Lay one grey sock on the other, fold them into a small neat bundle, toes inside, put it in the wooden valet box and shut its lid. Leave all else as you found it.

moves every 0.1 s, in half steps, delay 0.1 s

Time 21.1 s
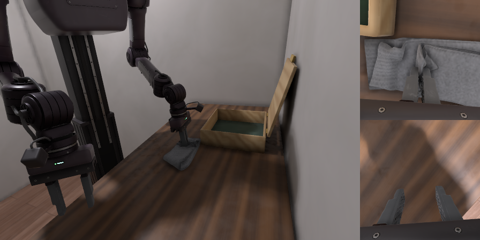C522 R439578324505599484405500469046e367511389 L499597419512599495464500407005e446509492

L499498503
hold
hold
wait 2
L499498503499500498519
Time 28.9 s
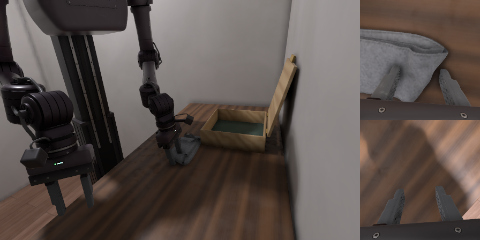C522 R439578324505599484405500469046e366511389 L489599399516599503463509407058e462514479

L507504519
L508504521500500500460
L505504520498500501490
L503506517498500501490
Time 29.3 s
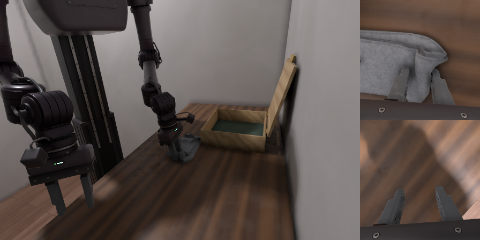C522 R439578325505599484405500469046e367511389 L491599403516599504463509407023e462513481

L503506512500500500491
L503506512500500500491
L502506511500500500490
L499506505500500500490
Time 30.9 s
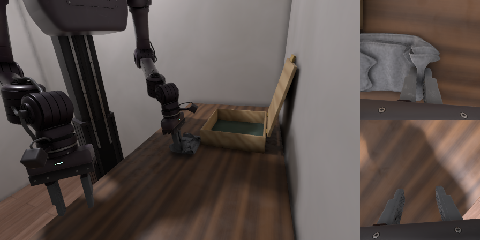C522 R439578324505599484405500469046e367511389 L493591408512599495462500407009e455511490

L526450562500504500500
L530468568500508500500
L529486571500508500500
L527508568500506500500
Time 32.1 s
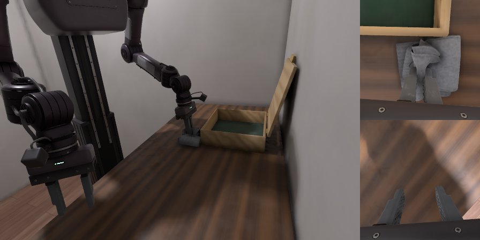C522 R439578324505599484405500469046e367511389 L505592437512599493454500411017e438504500

hold
hold
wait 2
L503496510500500500517
L507494519500500500530
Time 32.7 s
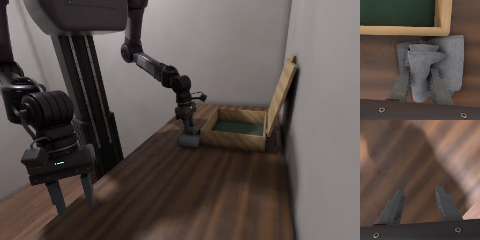C522 R439578325505599484405500469046e367511389 L505592437512599494454500411028e438504500

L508494528
L511494533
L512488535
L510476532
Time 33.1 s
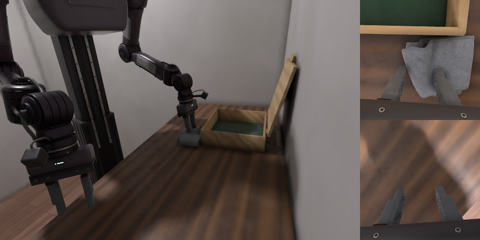C522 R439578325505599484405500469046e367511389 L507591443512599494454500411049e435503500

L501444513499496498500
L488418488499492498508
L463438450499492498500
L438474418498490497500
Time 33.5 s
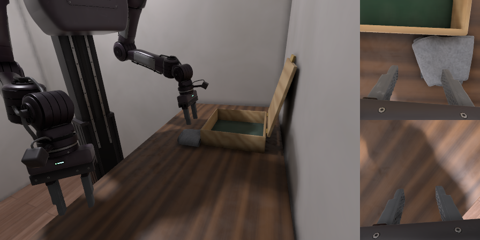C522 R439578325505599484405500469046e367511389 L507579445513599493456500410066e429501499

L438496425500490496500
L454504448499492498500
L474504473
hold
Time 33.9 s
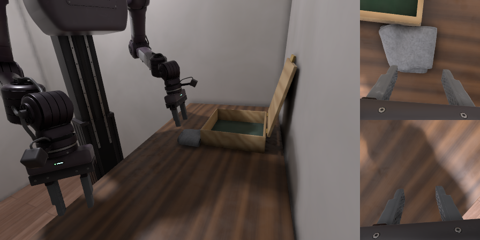C522 R439578325505599484405500469046e367511389 L496576430516599494463500407066e447501511

hold
L497498499500500500500
hold
hold
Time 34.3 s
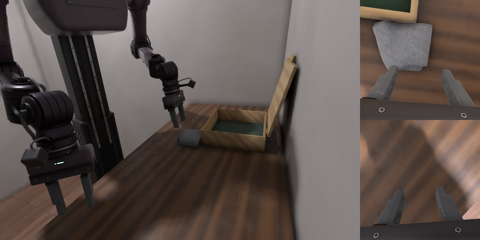C522 R439578325505599484405500469046e367511389 L494577429516599494463500407066e448501511

L521532496508500498503
L540564492515500498500
L536578494518500499500
L520578497517500497500
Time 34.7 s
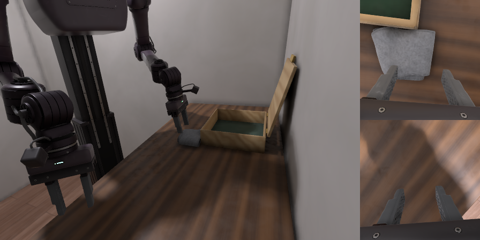C522 R439578325505599484405500469046e367511389 L499584428517599500463506407066e453505506

L507558500510500497500
L499536503
L497520502
L498512504500500500486
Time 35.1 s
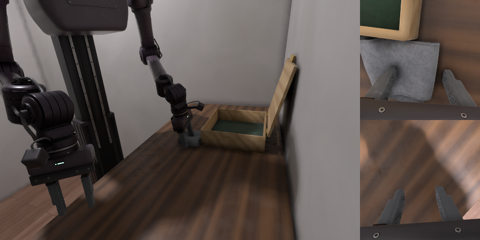C522 R439578324505599484405500469046e366511389 L502596427518598508464514408069e460508499

L501510509
L504508514499500503472
L503508517
L500508516497500502474
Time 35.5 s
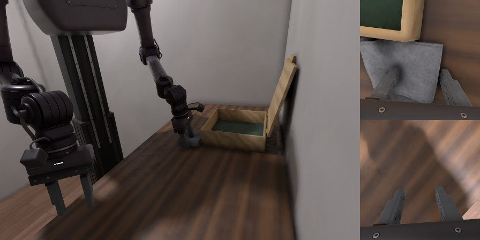C522 R439578324505599484405500469046e367511389 L503598428518598509464515408054e460508499

L500510516
L499510514498502501490
L501510518498500501490
L501512518498500501490
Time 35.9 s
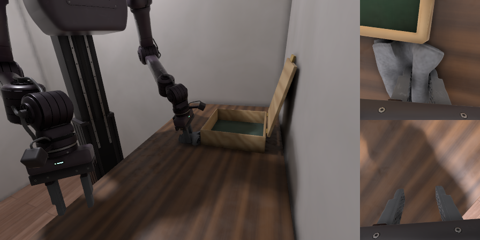C522 R439578325505599484405500469046e367511389 L504597431519598508464515408023e459508501

L500512516499500503490
L499512514499500503491
L497512511500500500492
L496512509500500500493
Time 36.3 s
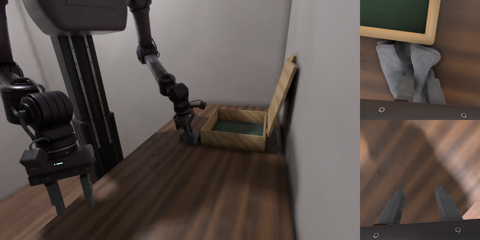C522 R439578324505599484405500469046e367511389 L505597433518598507464514408014e457507502

L498512508501500502493
L498512508501500502493
hold
L496508509
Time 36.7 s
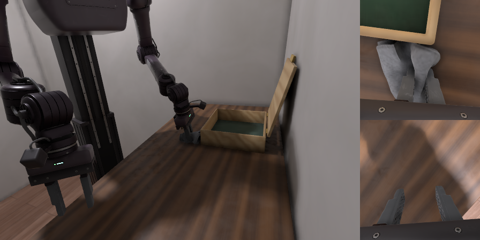C522 R439578324505599484405500469046e367511389 L505597433518598508464514408013e457507502

L498490508500500500500
L500464507496502498500
L502430503491502489500
L503404501486504481500e540458569
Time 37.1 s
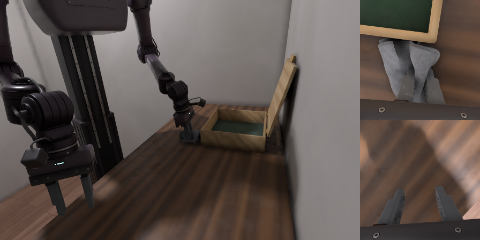C522 R439578324505599484405500469046e367511389 L505594433519598506463513408013e457506505

L503392498481504476500
L506388494480504475500
L508388493479506473500
L513394499479506473500
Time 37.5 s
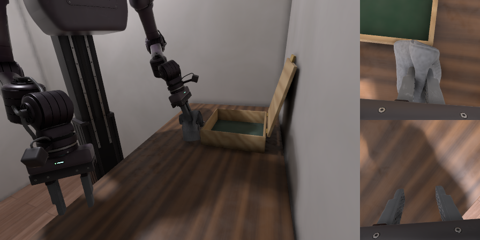C522 R439578325505599484405500469046e367511389 L506571433535593493462507408013e469495520

L542418519482504474500e582424539
L574444537483502475500e553402552
L588472545487504482500
L590494548491504489500
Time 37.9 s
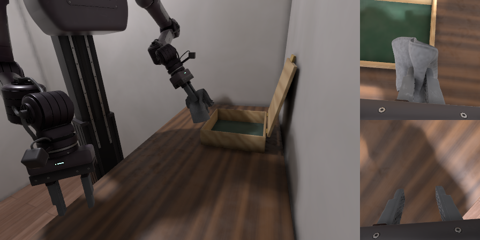C522 R439578324505599484405500469046e367511389 L513554435550584480460502408013e488477529

L591504550494502494500
L591506550e569404491
L587506548e569412479
L582506542e518458499
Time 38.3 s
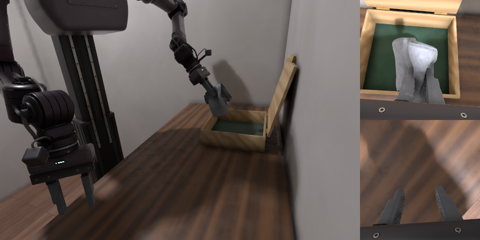C522 R439578325505599484405500469046e367511389 L537553448556579474458500409013e501455532

L583506543e461512524
L584504550e437540531
L568502543e450542518
L549502531e470530509
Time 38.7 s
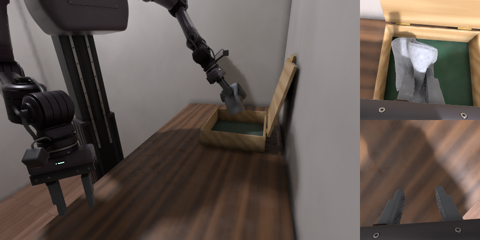C522 R439578325505599484405500469046e366511389 L556555458556579475459500409013e497454535

L527502514e487520501
L510500501500500500500e497508499
hold
hold
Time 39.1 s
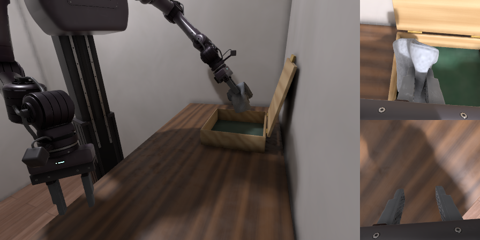C522 R439578325505599484405500469046e367511389 L563556462556579475459500409013e492458536

hold
hold
hold
L495496499
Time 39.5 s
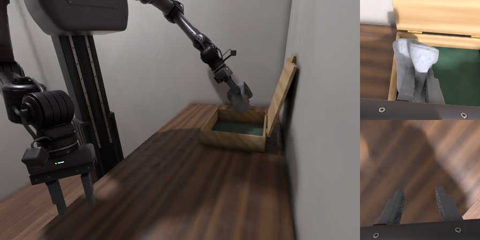C522 R439578325505599484405500469046e366511389 L563556462556579475459500409013e492458536

hold
hold
L497498499
hold
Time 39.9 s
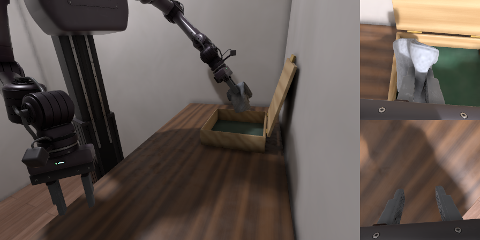C522 R439578325505599484405500469046e367511389 L563556462556579475459500409013e492458536

hold
hold
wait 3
L501520502506500513500
L508540505512500528500
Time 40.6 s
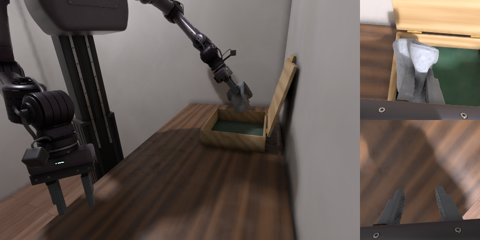C522 R439578325505599484405500468046e367511389 L563557462555580475459500409013e492458536

L513544506514500531500
L510544505513500529500e523552465
L504544502512498528500e507576461
L495546496513500529500e508584448
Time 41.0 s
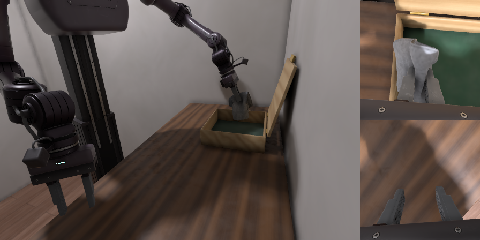C522 R440578325505599484405500468046e367511389 L566568463535592484459500409013e501464529

L486552485514500534500e519586428
L478554471514500531500
L477550458509502518500
L479546454
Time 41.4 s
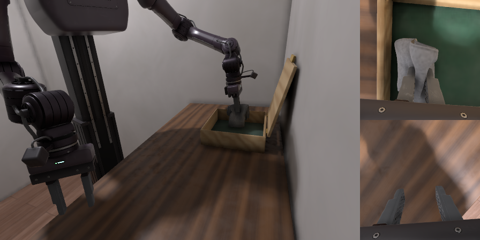C522 R439578325505599484405500469046e366511389 L563580459513599494459500409013e504482515

L477544455
L476542456
L477538458
L481532465
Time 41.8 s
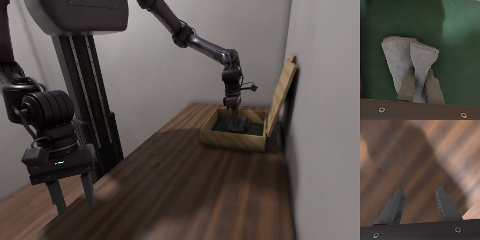C522 R439578325505599484405500469046e366511390 L558590449512599494459500409013e503490506

L486522473
L490514480500500500515
L490506487
hold
